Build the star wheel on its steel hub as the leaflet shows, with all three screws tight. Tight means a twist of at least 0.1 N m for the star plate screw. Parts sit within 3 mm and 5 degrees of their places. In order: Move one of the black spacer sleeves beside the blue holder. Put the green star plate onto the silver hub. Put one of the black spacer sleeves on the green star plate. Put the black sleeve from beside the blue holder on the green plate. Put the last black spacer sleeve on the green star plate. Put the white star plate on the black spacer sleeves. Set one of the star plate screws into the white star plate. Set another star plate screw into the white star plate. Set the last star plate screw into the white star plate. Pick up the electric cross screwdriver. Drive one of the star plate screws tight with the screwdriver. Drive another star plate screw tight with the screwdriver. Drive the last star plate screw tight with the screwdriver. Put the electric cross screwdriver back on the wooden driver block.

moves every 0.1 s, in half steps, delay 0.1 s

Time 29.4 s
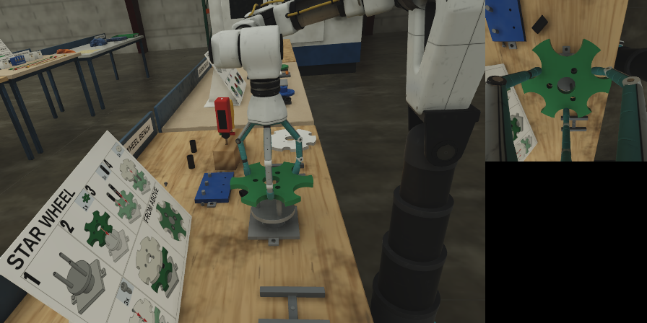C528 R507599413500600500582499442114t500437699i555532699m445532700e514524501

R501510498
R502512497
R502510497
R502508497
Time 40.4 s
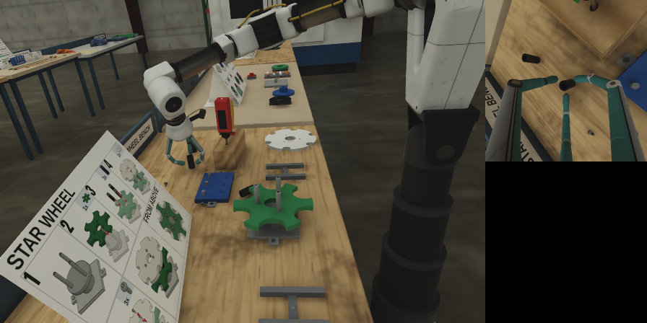C528 R445621496500587549501549413038t500475699i522513700m477513699e517526505

Rt500511500i490495500m510494500
Rt500505500i495497500m504498500
Ri497498498
Rt500505497i492495496m507496497
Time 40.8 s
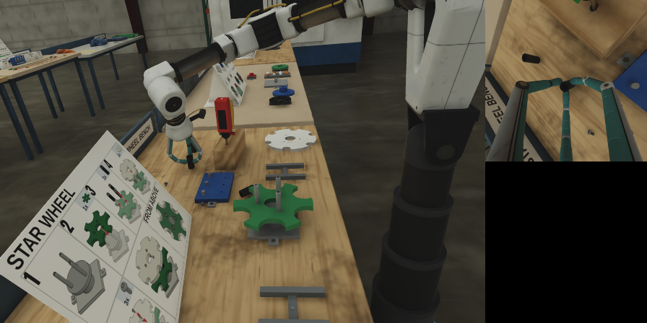C528 R445621496500587549501549413020t500485700i514508700m485509700e517526505

Rt500508496i489493495m511494495
Ri490495497m511493496
Rt500506499i490496497
hold
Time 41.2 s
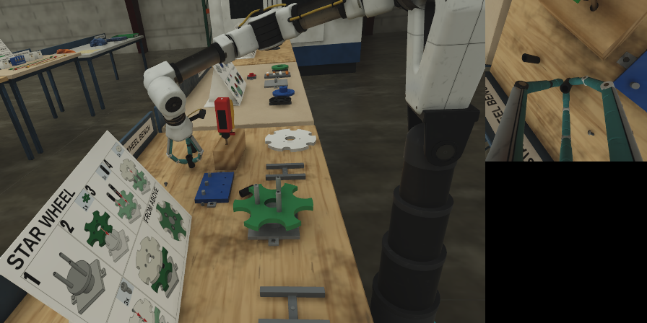C528 R445621496500587549501549413017t500487698i513506699m486508699e517526505

Ri490497497m511494496
hold
hold
R502470497
R505442494500498500500
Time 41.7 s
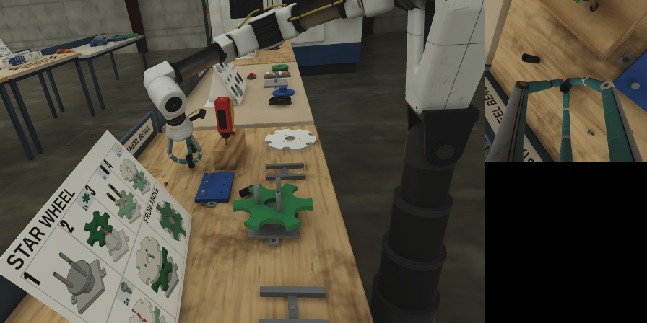C528 R445621496500587549501549413017t500487699i512507699m486508699e517526505

R519420479495486496500
R541420459490472490500i489498497
R565434434485452484500
R585448414481438478500
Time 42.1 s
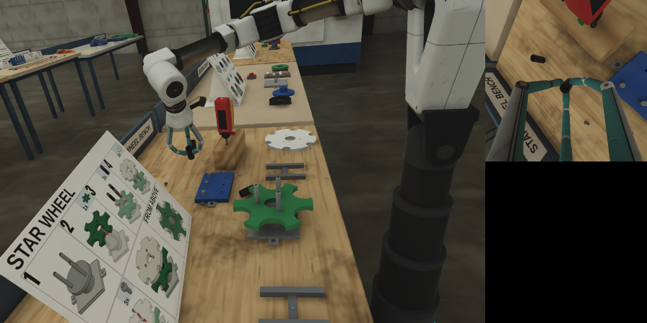C528 R448610493498588547508547412017t500487699i512507699m485508699e518521510

R594460403481428478500
R596464400482426481500
R599466399482424484500
R599466399482422487500e526482532
